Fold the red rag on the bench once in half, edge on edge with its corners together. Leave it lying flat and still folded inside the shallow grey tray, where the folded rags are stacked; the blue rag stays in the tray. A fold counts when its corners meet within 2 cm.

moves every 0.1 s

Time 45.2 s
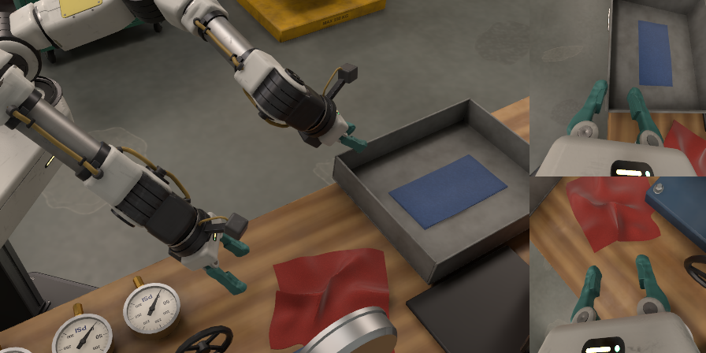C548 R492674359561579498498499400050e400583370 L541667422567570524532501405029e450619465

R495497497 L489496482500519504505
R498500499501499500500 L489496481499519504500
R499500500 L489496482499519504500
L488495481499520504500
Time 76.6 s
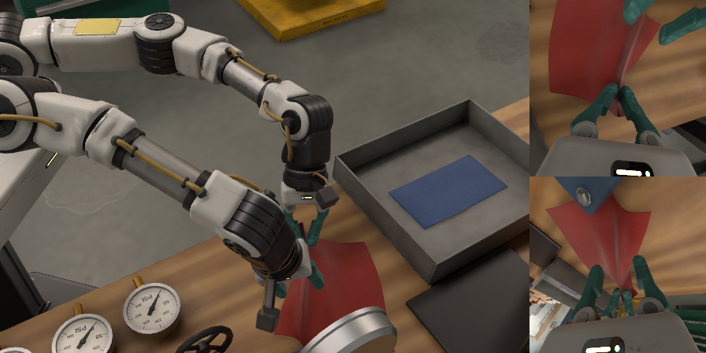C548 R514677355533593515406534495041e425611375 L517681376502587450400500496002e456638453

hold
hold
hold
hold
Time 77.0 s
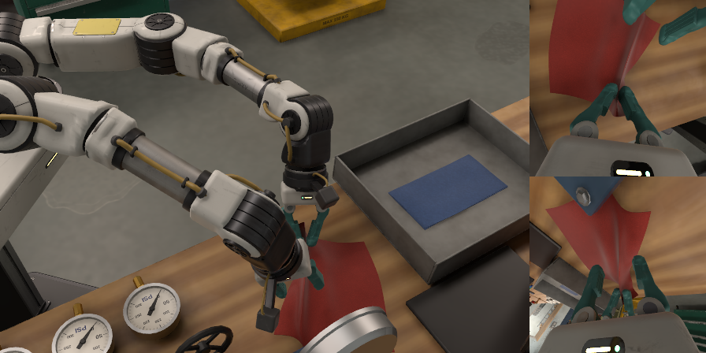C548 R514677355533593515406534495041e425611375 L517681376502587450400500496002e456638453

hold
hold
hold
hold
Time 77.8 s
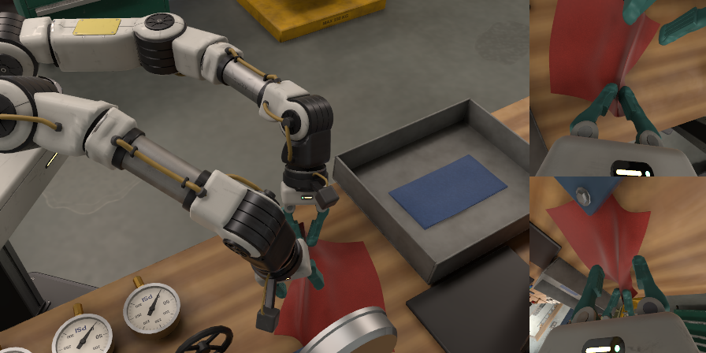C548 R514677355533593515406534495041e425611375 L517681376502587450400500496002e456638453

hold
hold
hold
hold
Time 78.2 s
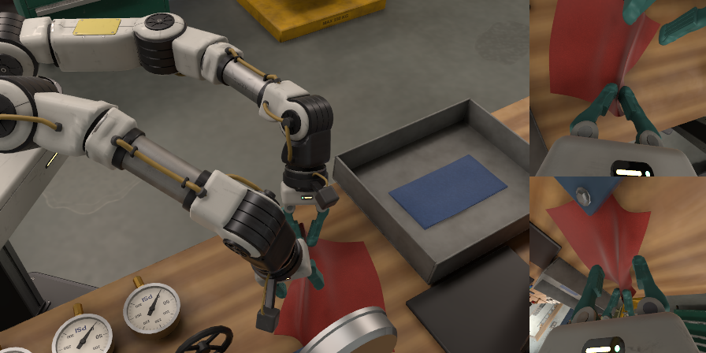C548 R514677355533593515406534495041e425611375 L517681376502587450400500496002e456638453

hold
hold
hold
hold
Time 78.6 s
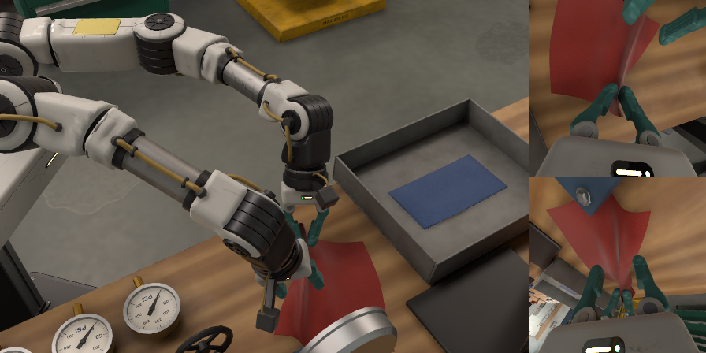C548 R514677355533593515406534495041e425611375 L517681376502587450400500496002e456638453

hold
hold
hold
hold
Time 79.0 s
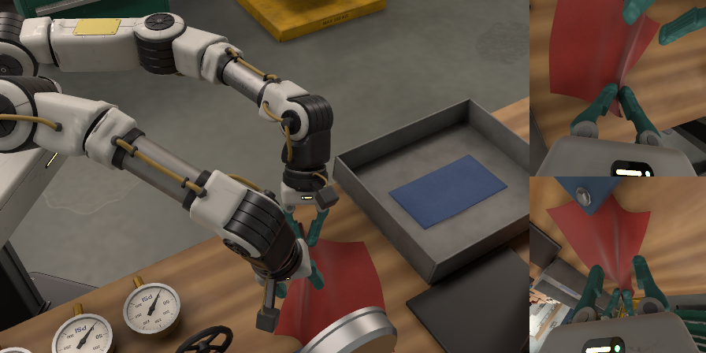C548 R514677355533593515406534495041e425611375 L517681376502587450400500496002e456638453

hold
hold
hold
hold
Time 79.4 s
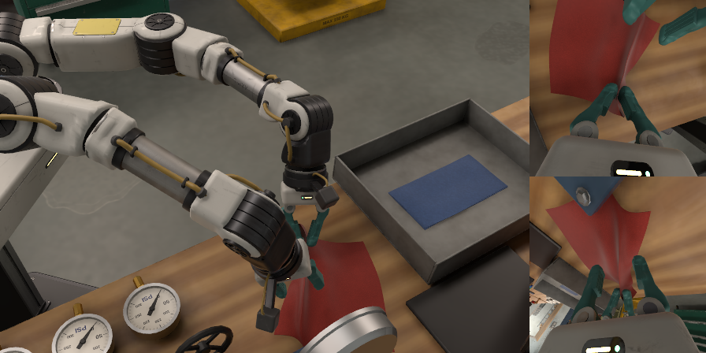C548 R514677355533593515406534495041e425611375 L517681376502587450400500496002e456638453

hold
hold
hold
hold
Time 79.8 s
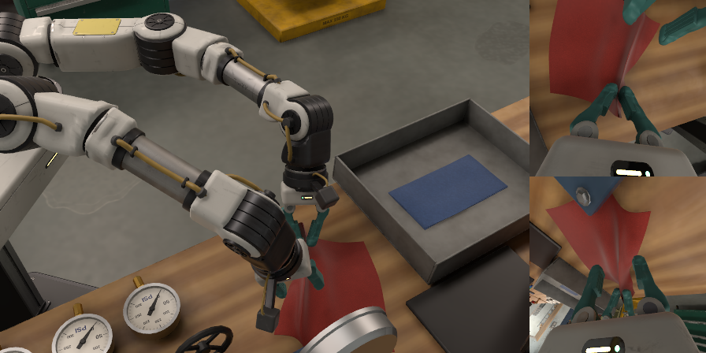C548 R514677355533593515406534495041e425611375 L517681376502587450400500496002e456638453

hold
hold
hold
hold
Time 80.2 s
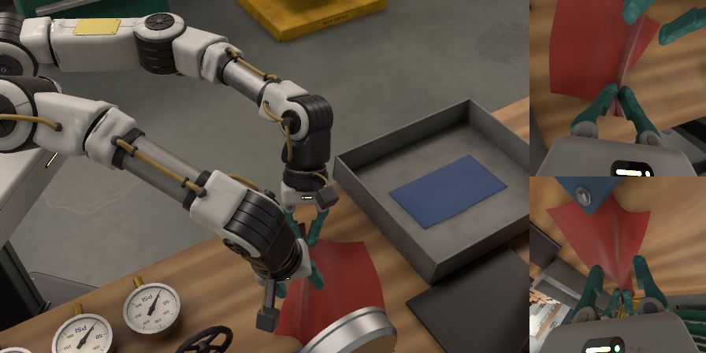C548 R514677355533593515406534495041e425611375 L517681376502587450400500496002e456638453

hold
hold
hold
hold
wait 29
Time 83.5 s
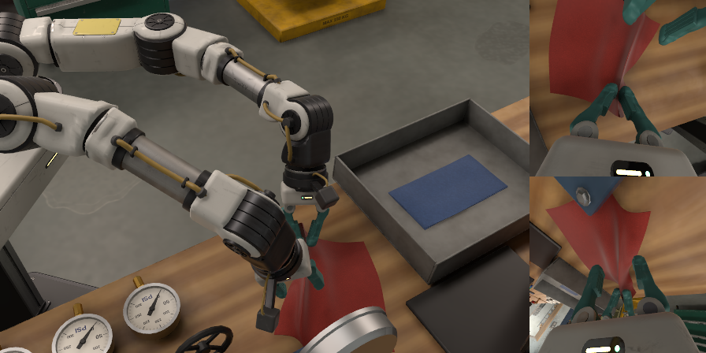C548 R514677355533593515406534495041e425611375 L517681376502587450400500496002e456638453

R501504501
R502510501
R504516501
R505519501
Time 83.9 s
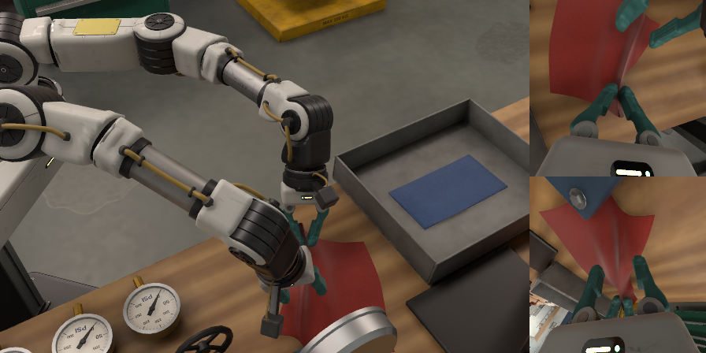C548 R516683355533593515406534495041e426614375 L517681376502587450400500496002e456638453

R505517501
R503513501
R501506501
hold
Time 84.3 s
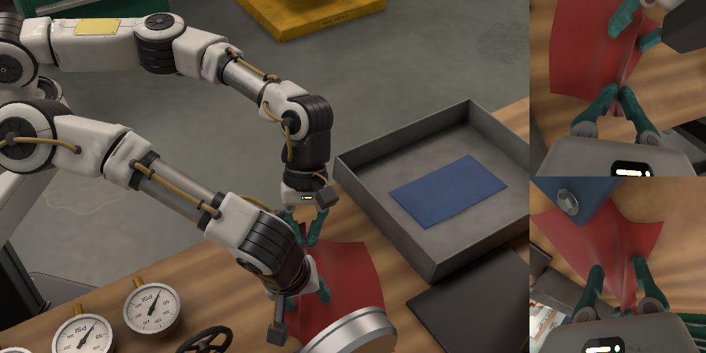C548 R517687355533593515406534495041e428618373 L517681376502587450400500496002e456638453

hold
R499500501500500500460
hold
hold
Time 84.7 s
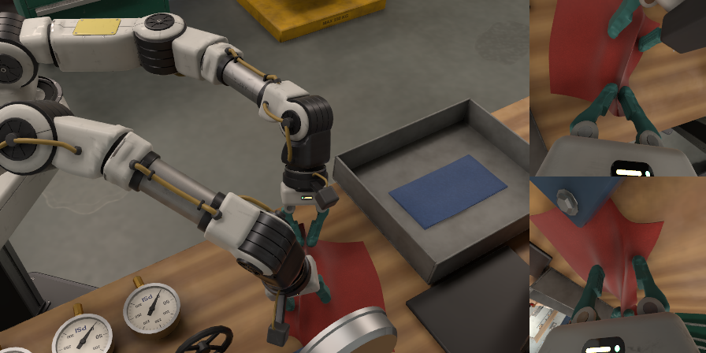C548 R518687355533593515406534495041e428619373 L517681376502587450400500496002e456638453

hold
hold
hold
hold
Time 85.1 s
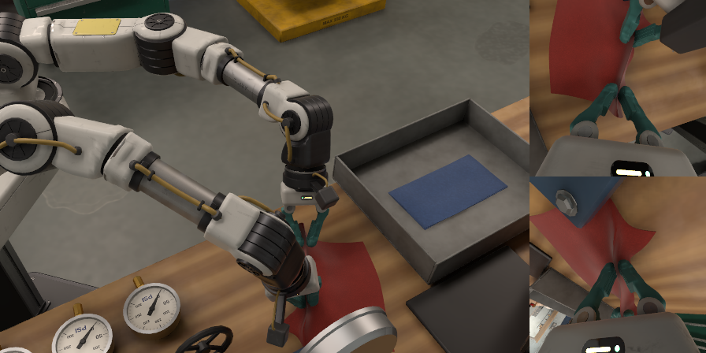C548 R517688355533593515406534495002e428619373 L517681376502587450400500496002e456638453

R498498501499500499500
R499499501
hold
hold
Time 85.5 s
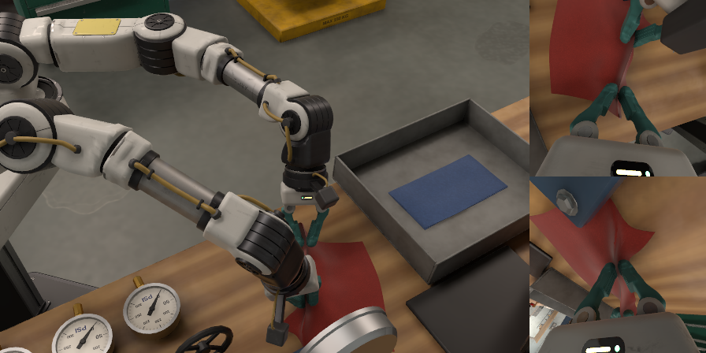C548 R517688355533593515406534495002e428618374 L517681376502587450400500496002e456638453

R499499501500500500500
hold
hold
hold
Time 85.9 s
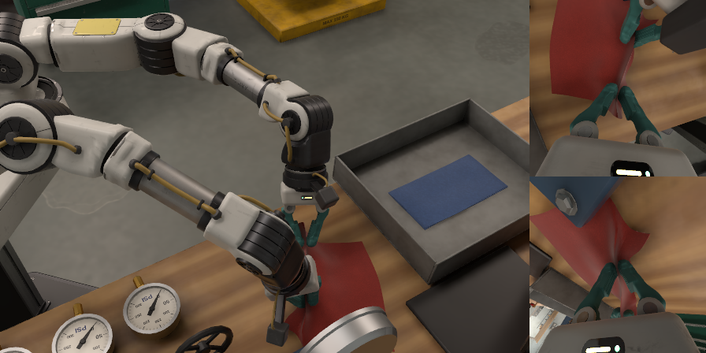C548 R517688355533593515406534495002e428619374 L517681376502587450400500496002e456638453

hold
hold
hold
hold
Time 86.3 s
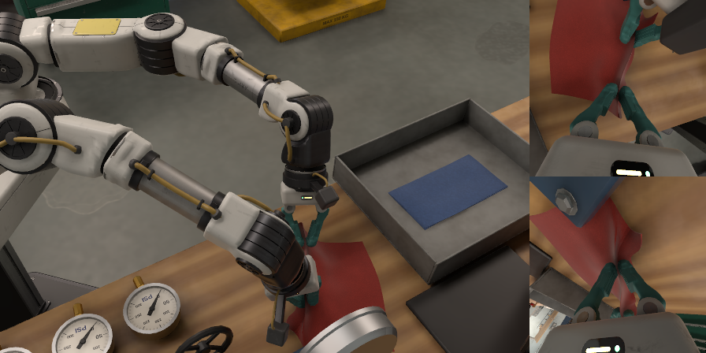C548 R518688355533593515406534495002e428619374 L517681376502587450400500496002e456638453

hold
hold
hold
hold
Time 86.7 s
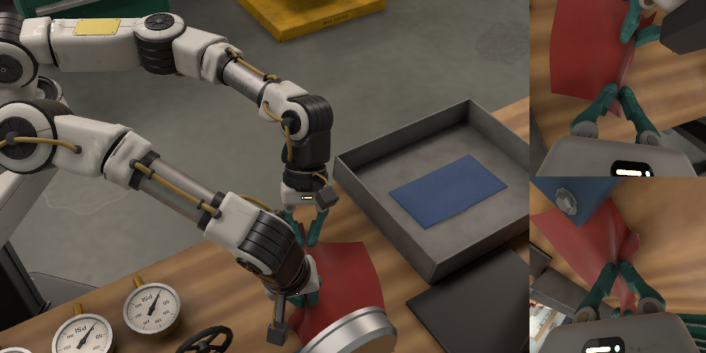C548 R518688355533593515406534495002e428619374 L517681376502587450400500496002e456638453

hold
hold
hold
R499499502 L499498505
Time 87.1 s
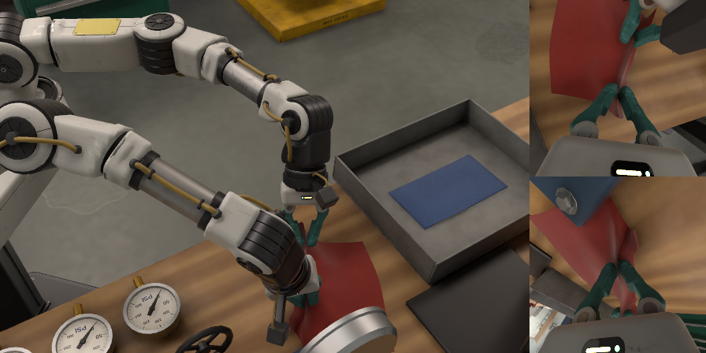C548 R518688355533593515406534495002e428619374 L517681376502587450400500496002e456638453

R499499503 L499499507
R499499505 L499499508
R500498506 L499499508
R500498507 L499499509
